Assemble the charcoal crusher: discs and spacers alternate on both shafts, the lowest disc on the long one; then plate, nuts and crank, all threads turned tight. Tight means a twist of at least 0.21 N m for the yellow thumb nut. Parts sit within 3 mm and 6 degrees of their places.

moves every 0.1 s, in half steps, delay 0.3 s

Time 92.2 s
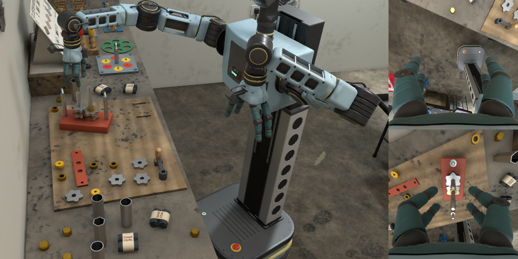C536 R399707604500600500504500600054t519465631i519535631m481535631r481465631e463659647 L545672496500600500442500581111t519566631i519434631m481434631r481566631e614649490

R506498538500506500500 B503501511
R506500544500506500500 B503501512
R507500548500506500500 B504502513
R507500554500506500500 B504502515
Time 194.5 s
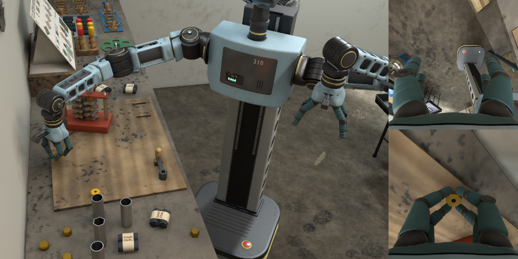C536 R392748546499600500415499552005t519491630i519512630m481512630r481489631e440687607 L597672498500600500408500540111t519566631i519434631m481434631r481566631e660648529

R484422621502452498500m500493497
R484420619502452500500i500491496
R484420619500452498500
R486422619500452498500
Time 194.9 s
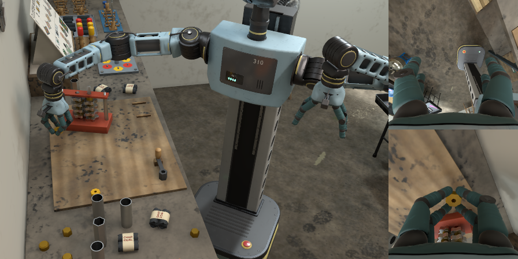C536 R389734565499600500404499527005t519492630i519512630m481511630r481489630e438680626 L597672498500600500408500540111t519566631i519434631m481434631r481566631e660648529

R486426621502452498500
R484436619502452500500
R486450615502454500500
R487468599500460500500e518484543
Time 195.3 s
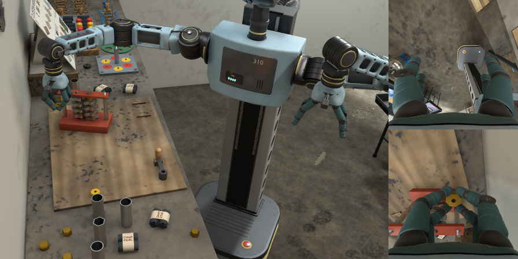C536 R386721585499600499400499500004t519492630i519512630m481511630r481489630e440673640 L597672498500600500408500540111t519566631i519434631m481434631r481566631e659648529

R492484579502468500500
R495494548502480500500
R497498526
hold
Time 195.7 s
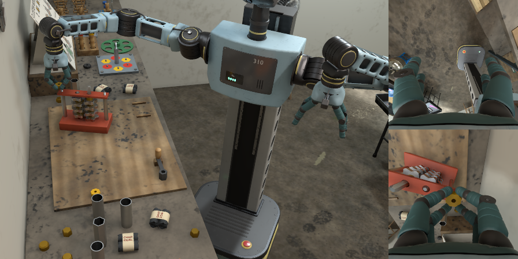C536 R383712604499600500404499473004t519492630i519512630m481511630r481489630e444668651 L597672498500600500408500540111t519566631i519434631m481434631r481566631e659648529

hold
R504498502500500500500
hold
hold
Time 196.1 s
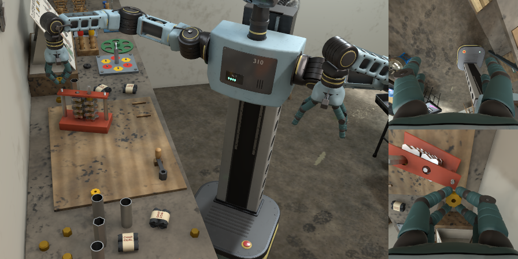C536 R382712611500600500406500465004t519492630i519512630m481511630r481489630e445667653 L597672498500600500408500540111t519566631i519434631m481434631r481566631e659648529

R502498500
hold
hold
hold
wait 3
